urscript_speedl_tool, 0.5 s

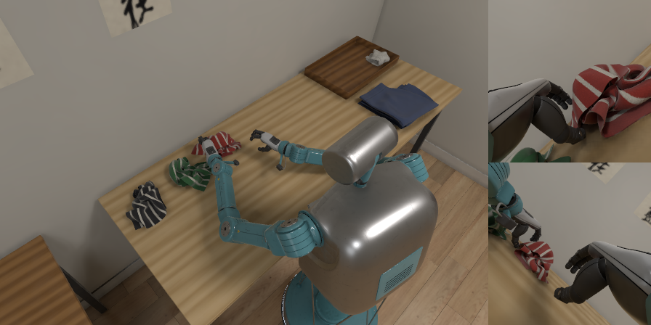R 36 1153 1042, -55 71 44, -55 -70 45, 44, tips 15 17 125, 21 76 125, 4 77 125. L -200 1187 1043, -33 75 58, 37 66 -65, 54, tips 15 -12 124, 21 -81 125, 4 -81 125. Base. Camera 1223, -1 78 63, 100 2 0

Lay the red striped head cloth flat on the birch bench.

speedl(in_tool([0.000, 0.000, 0.000, 0.00, 0.00, 0.00]), a=5) # right
rq_move(138) # right
set_thumb([0.000, 0.000, 0.000]) # right
set_index([0.000, 0.000, 0.000]) # right
set_middle([0.000, 0.000, 0.000]) # right
speedl(in_tool([-0.005, -0.016, 0.018, 0.00, 0.00, 0.00]), a=5) # left
rq_move(111) # left
set_thumb([0.000, 0.000, 0.000]) # left
set_index([0.000, 0.000, 0.000]) # left
set_middle([0.000, 0.000, 0.000]) # left
set_base([0.000, 0.000, 0.000])
